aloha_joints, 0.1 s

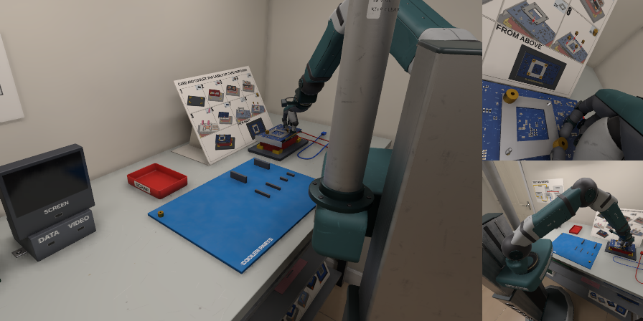R joints -29 56 81 6 0, 653 343 65, 0 0 -100, 88 48 0, 6, tips 18 32 106, 20 62 109, 6 44 70. Torso joints 714. Base. Camera -473 200 478, 87 25 -43, 29 -96 2
[-0.503, 0.976, 1.413, 0.107, 0.001, 0.07, 0.018, 0.032, 0.106, 0.020, 0.062, 0.109, 0.006, 0.044, 0.070, 0.714, 0.000, 0.000, 0.000]

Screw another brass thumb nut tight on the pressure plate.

[-0.501, 0.976, 1.414, 0.106, 0.000, 0.03, 0.008, 0.034, 0.106, 0.029, 0.058, 0.109, 0.006, 0.044, 0.069, 0.714, 0.000, 0.000, 0.000]
